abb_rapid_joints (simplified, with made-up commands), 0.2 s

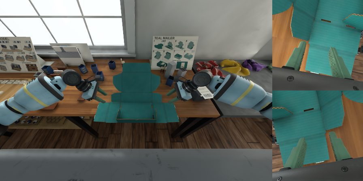R joints 86 55 -75 101 94 -64 -50, 496 -210 891, 6 49 -87, 100 -2 6, 46. L joints 76 51 -61 101 88 -71 -49, 497 202 893, 6 -48 -87, -100 -1 -6, 46. Torso joints 451. Base. Head 0 50. Camera 165 0 1361, 64 0 -77, 0 -100 0
T_ROB_R: MoveAbsJ [85.5,54.9,-75.4,101.3,93.9,-63.6,-50.0], v10, fine, tool0;
T_ROB_R: g_MoveTo 46.2;
T_ROB_L: MoveAbsJ [75.8,51.3,-61.5,101.2,88.0,-71.2,-48.8], v10, fine, tool0;
T_ROB_L: g_MoveTo 45.8;
Set_torso [450.7];
Set_base [0.0,0.0,0.0];
Set_head [0.0,50.0];

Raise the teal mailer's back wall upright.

T_ROB_R: MoveAbsJ [87.6,47.0,-74.7,84.1,106.5,-74.4,-56.1], v400, fine, tool0;
T_ROB_L: MoveAbsJ [79.5,43.6,-61.0,84.2,98.4,-81.0,-53.4], v400, fine, tool0;
Set_base [0.0,-0.1,0.0];
